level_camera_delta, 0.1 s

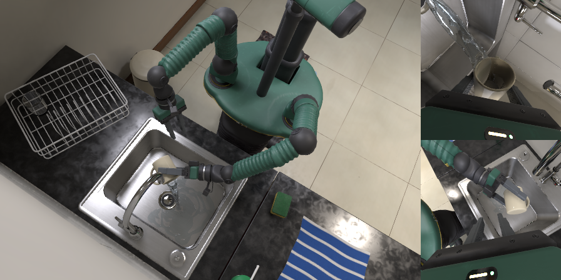R -39 1123 513, 24 92 -32, -77 -2 -64, 37. L -88 1243 398, -97 21 11, -24 -91 -35, 77. Base. Camera 1351, 7 92 40, 100 -8 0

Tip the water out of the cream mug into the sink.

R529500503506494502500 L501500500530494497490 B500500500
